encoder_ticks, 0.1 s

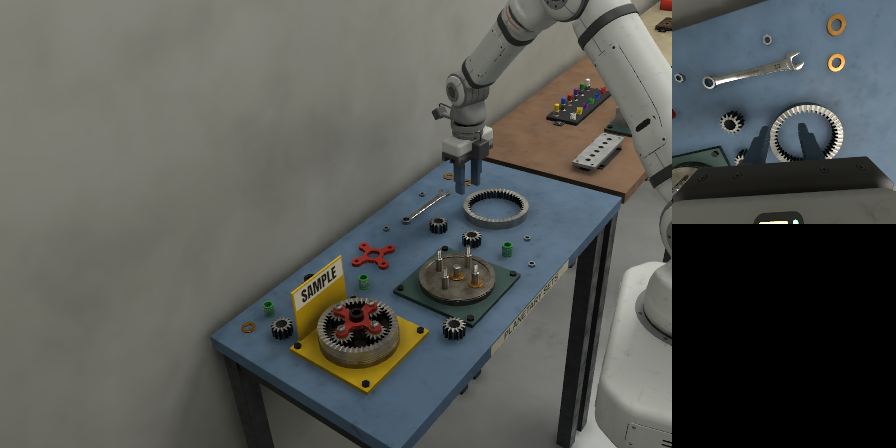R joints 37 41 96 0 43 -13, 513 -341 73, -1 1 -100, -40 -92 0, 40. Torso joints 538. Base. Camera 143 882 814, 42 -73 -54, -89 -44 -11
2469,2518,3144,2048,2538,1897,40,538,0,0,2048

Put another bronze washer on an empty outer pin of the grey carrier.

2506,2599,2997,2047,2603,1878,40,538,0,0,2048
